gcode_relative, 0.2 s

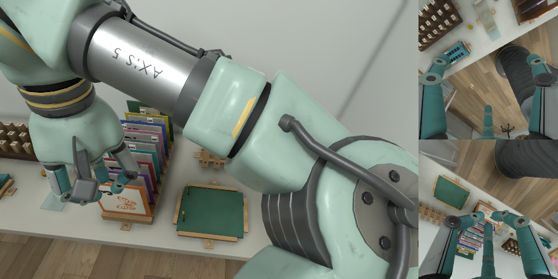R 428 -144 299, 0 0 -100, -2 100 0, 16, tips 0 -16 146, 14 8 146, -14 8 146. L 484 165 327, 0 0 -100, 0 -100 0, 142, tips 0 82 147, 71 -41 147, -71 -41 147. Base. Camera 248 -297 595, 70 2 -71, 8 -99 5

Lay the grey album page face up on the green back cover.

T1 G91 G1 X0.2 Y-0.1 Z0.0
T2 G91 G1 X0.2 Y0.0 Z0.0
M100 (base) 28.2 -8.0 6.4
